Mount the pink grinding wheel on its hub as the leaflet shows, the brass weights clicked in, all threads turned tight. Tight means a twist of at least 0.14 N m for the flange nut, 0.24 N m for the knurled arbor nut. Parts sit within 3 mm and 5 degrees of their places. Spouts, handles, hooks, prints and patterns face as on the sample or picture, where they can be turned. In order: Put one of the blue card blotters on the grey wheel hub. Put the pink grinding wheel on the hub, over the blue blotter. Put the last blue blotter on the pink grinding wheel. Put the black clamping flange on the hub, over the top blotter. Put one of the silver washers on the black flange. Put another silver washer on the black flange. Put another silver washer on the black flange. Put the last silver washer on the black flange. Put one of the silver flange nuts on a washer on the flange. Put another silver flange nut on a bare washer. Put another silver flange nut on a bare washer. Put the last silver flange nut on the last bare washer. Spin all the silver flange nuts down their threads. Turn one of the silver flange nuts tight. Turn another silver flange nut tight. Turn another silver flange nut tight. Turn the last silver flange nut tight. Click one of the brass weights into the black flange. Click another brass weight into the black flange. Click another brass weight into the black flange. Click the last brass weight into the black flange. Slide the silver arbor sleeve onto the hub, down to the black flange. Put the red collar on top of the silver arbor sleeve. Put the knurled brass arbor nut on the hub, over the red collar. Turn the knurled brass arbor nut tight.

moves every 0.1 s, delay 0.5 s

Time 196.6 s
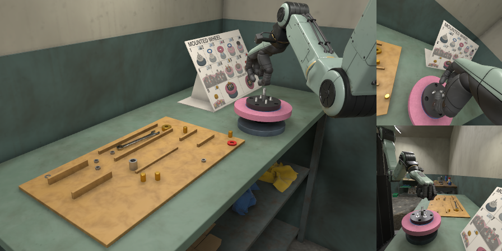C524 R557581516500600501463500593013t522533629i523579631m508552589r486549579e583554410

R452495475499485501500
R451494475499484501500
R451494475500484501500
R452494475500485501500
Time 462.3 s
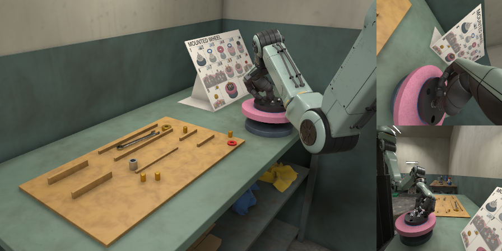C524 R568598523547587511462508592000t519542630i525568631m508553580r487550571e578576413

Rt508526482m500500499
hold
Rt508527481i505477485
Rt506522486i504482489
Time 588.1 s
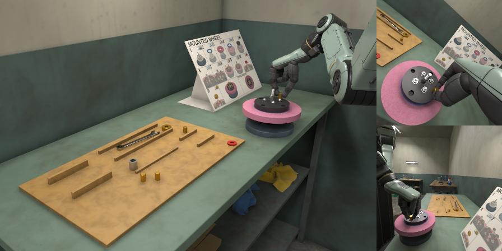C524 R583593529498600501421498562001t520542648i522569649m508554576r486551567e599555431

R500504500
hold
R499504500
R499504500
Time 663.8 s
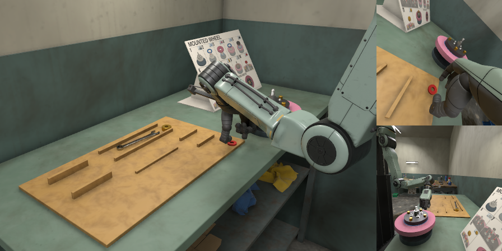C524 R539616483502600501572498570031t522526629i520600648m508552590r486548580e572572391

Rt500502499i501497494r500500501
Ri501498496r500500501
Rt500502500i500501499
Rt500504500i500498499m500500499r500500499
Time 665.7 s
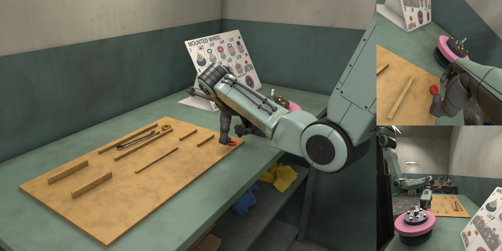C524 R538618483502600501571498570023t522527628i522586630m508552590r487549580e571572392

Rt500501500i500499500
Rt500504500i501496500
Rt500505500i501495500
Ri501495500
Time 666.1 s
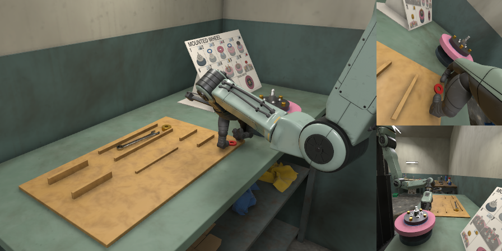C524 R537621484502600502571497570023t522527628i522586630m508552590r487549580e571572392

Ri500495500
Rt500502500i500495500
Ri500495500
Rt500503500i501495500
Rt500503500i501495500
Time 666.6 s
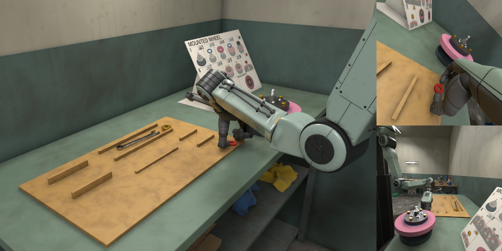C524 R537622484502600502571497570017t522530628i523582630m508552590r487549580e571572392

Rt500499500i500499500
Rt500502499i500498499m500500498r500500499
Rt500503498i500497498m500499496r500500496
Rt500505499
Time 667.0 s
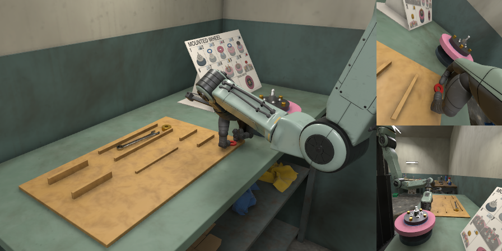C524 R537622484502600502571497570012t522533628i523576630m508552590r487549580e571572392

Ri501496498m500500496r500500496
Rm500500496r500500497
Rt500503498m500500496r500500497
Rm500500496r500500497
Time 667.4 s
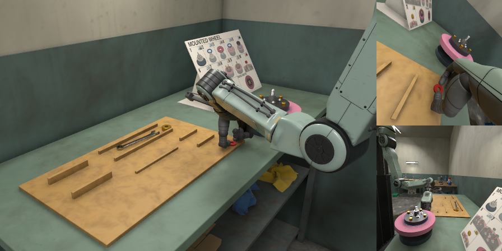C524 R537621484502600502571497570011t522533629i524575631m508552589r487549579e571572392

Rm500500496r500501497
hold
Rm500501498r500501498
hold
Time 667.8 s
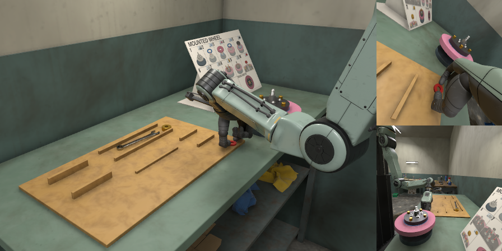C524 R537621484502600502571497570010t522534629i524575631m508552584r487549574e571572392

hold
R501495500
R501488500m500501499r500501499
R502476502
R504464505
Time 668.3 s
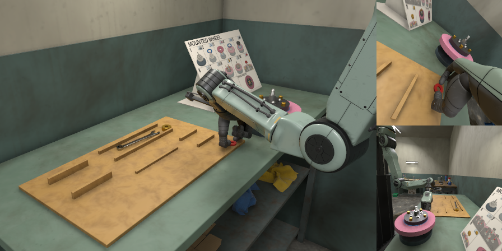C524 R537621484502600502571497570010t522534629i524576631m508552579r487550570e571572392

R509456510
R515454515
R522459522
R528466527
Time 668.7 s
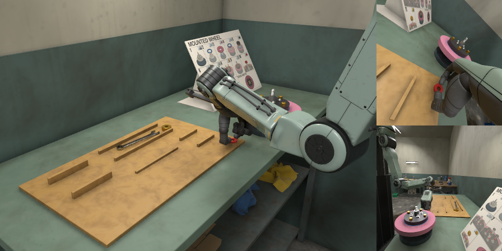C524 R537619484502600502571497570010t522534629i524576631m508553578r487550570e571572392

R532473531
R535480534
R537486535
R537488536501501500500
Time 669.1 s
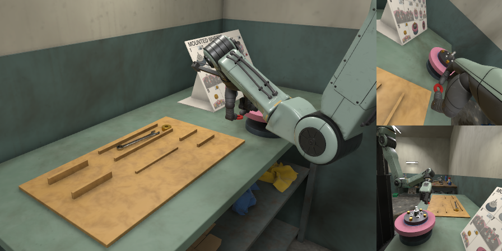C524 R541601488501600502571497570011t522534629i524576631m508553578r487551569e570571396

R535491534
R532494530
R523498522
R513502513
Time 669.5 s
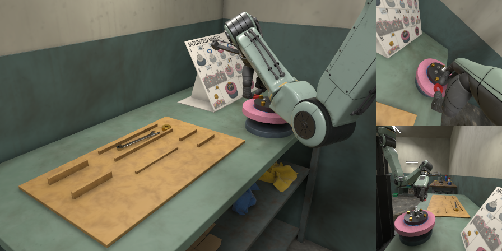C524 R557587504501600502571498570011t522534629i524576631m508553578r487551569e571567406

R505503505
R501502501
hold
hold
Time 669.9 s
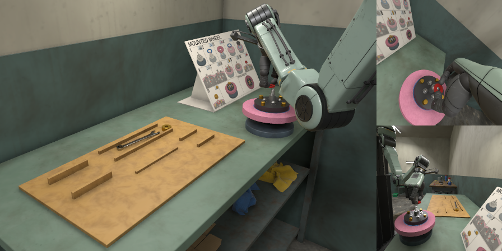C524 R573584518501600502572498570011t522534629i524576631m508553578r487551569e574563417

hold
hold
hold
hold
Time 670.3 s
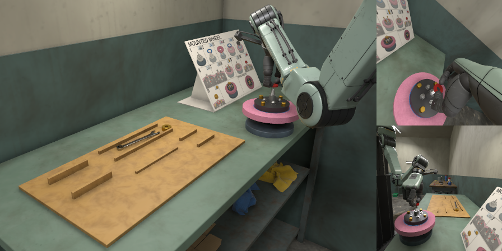C524 R575585521501600502572498570011t522534629i524576631m508553578r487551569e576563419

R500503500502501501500
R500506499503501502500
R500507499
R500506500
R500509500
R500511500
R500511500
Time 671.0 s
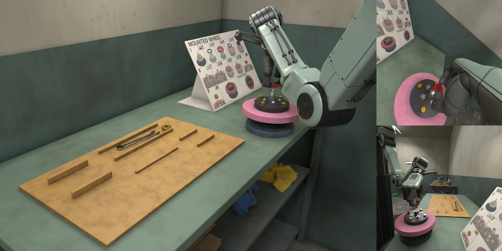C524 R575585521501600504572497569011t522534629i524576631m508553578r487551569e576563418

R500508500
R500505499
hold
hold
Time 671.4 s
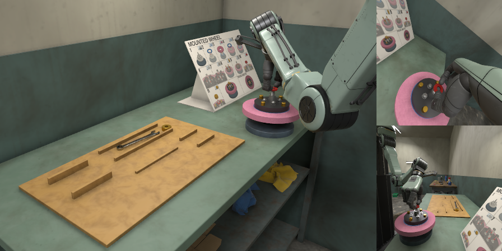C524 R575589521500600505572497569011t522534629i524576631m508553578r487551569e576564416

hold
Rt500501499i500498499
Rt500501500i500499500
Rt500499500i500501500
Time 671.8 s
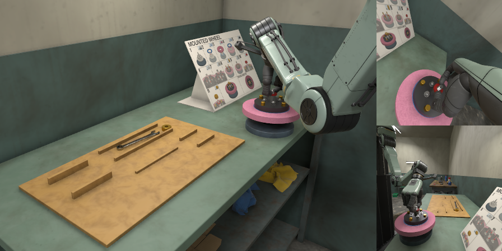C524 R575593520500600505572497569011t522534629i524576631m508553578r487551569e577565415

hold
Rt500498500i500502500
Rt500496500i499505500m500499504r500499504
Rt500493501i499508500m500500507r500499506
Rt500496500m500499509r500498508
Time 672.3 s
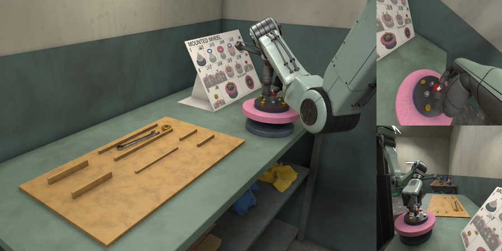C524 R575593520500600505572497569011t522535629i524576631m508553578r487551569e577565415

Rm500500507r500499506
Rm500500505r500499504
Rr500500502
Rr500500502
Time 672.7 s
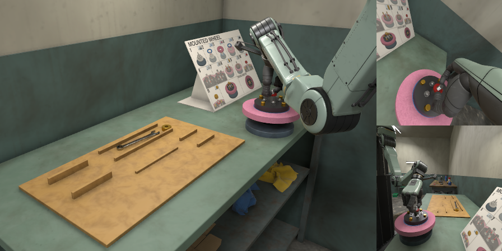C524 R575593520500600505572497569014t522532629i524578631m508553578r487550570e577565415

hold
hold
R500497500
R500493500
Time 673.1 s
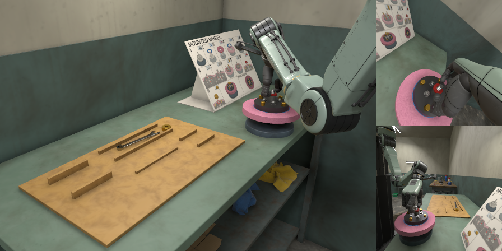C524 R575593520500600505572497569021t522528629i523585631m508553589r487548579e577565415

R500487500
R500484500
R500486500
R500491500
R500496500
R500498500
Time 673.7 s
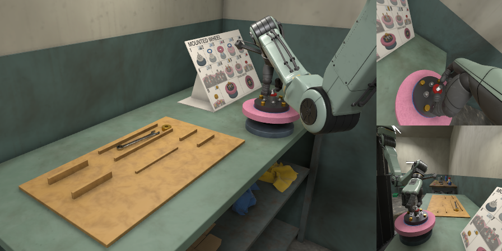C524 R575591520500600505572497569021t522528629i523585631m508553589r487549580e577565415

hold
R500500500
hold
Rt500497504i499504506m499500505
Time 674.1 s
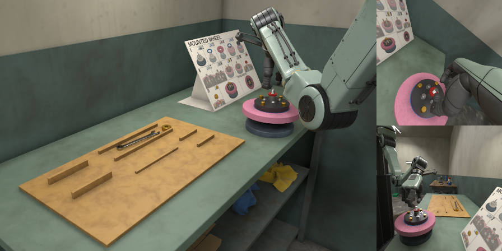C524 R575585520500600505572497569021t522528629i523585631m508553589r487549580e576564417

Rt500487515i501517516m498504526
Rt500472519i502531518m498529550
Rt498465513i505533510m500557551
Rt499474504i507521502m502566532
Rt498487500i506507500m502542510
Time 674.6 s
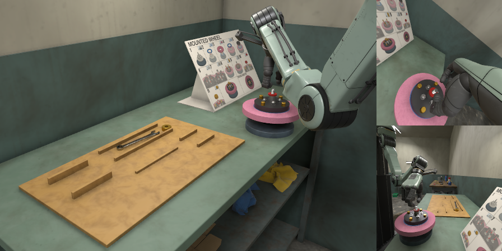C524 R575585520500600505572497569021t522528629i523585631m508553589r487549580e576563417

Rt498495499i504502500m501522501
hold
hold
R498494500t500505501i500498501m500497500
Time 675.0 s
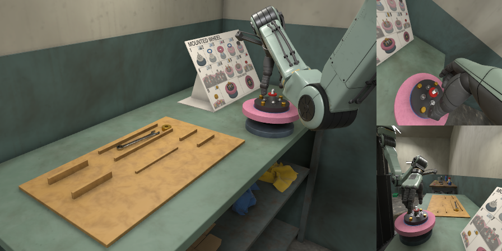C524 R575585520500600505572497569077t522501648i524617650m507579639r487549580e576563417

R494488499t500508501i500494501m500493500
R479488498500498500500t500511501i500491501m500490500
R464492497500495500500t500511500i500491499m500490500
R454501495499494500500t500511500i500494498m500489500
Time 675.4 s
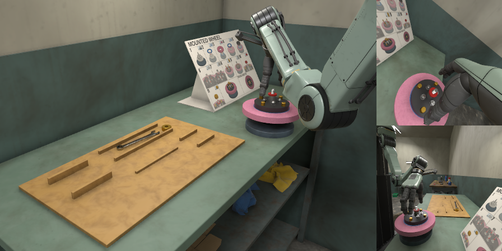C524 R575585520500600505572497569115t519488648i531625649m508625650r487549580e576563417

R450511494499494500500t500511500i500494499m500489500
R448516495499494500500t500511500i500493500m500489500
R449517495499494500500t500511500i500490500m500489500
R449518495499493500500t500510500i500489500m500489500
